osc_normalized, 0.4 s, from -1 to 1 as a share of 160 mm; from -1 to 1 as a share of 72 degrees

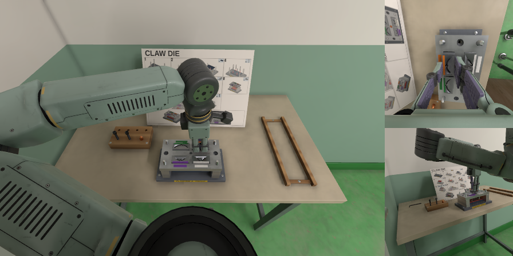R 548 -24 111, 12 -6 -99, -99 -1 -12, 26. Base. Head 0 49. Camera 234 0 545, 66 0 -76, 0 -100 0

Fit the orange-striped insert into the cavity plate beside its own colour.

[0.014, -0.011, -0.029, 0.025, 0.048, -0.002, 0.70, 0.000, 0.000, 0.000, 0.000, 0.000]
